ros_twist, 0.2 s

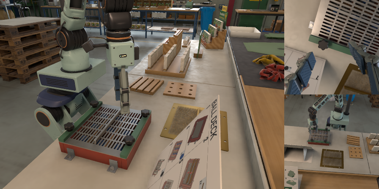R 404 -294 207, 0 -1 -100, -58 82 -1, 74. Base. Camera 629 -768 500, -28 84 -46, 95 32 0

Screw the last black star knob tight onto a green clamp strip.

twist: {linear: {x: -0.083, y: 0.063, z: 0.011}, angular: {x: -0.01, y: 0.01, z: 1.29}}
gripper: {position: 0.087}
cmd_vel: {linear: {x: 0.000, y: 0.000}, angular: {z: 0.00}}
